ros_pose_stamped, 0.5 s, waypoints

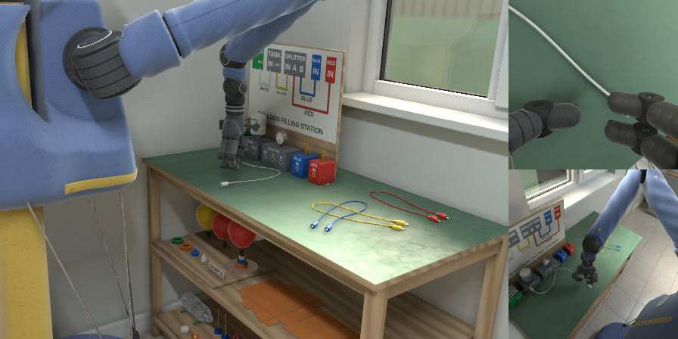R 543 -8 56, 1 0 -100, -75 -66 -1, 22, tips 0 -23 159, 15 22 160, -15 22 160. Base. Camera -303 -1513 571, 50 82 -29, 86 -51 4
pose: {position: {x: 0.5429, y: -0.0079, z: 0.0563}, orientation: {x: -0.911, y: 0.413, z: -0.003, w: 0.002}}
gripper: {position: 0.0225}
thumb: {thumb_x: 0.0000, thumb_y: -0.0231, thumb_z: 0.1588}
index: {index_x: 0.0152, index_y: 0.0218, index_z: 0.1602}
middle: {middle_x: -0.0152, middle_y: 0.0219, middle_z: 0.1601}
base: {forward: 0.0000, left: 0.0000, turn_left: 0.000}

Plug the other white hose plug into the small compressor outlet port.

pose: {position: {x: 0.5313, y: -0.0317, z: 0.0404}, orientation: {x: -0.953, y: 0.304, z: -0.001, w: -0.003}}
gripper: {position: 0.0229}
thumb: {thumb_x: 0.0000, thumb_y: -0.0238, thumb_z: 0.1588}
index: {index_x: 0.0152, index_y: 0.0218, index_z: 0.1606}
middle: {middle_x: -0.0152, middle_y: 0.0226, middle_z: 0.1606}
base: {forward: 0.0000, left: -0.0007, turn_left: 0.000}
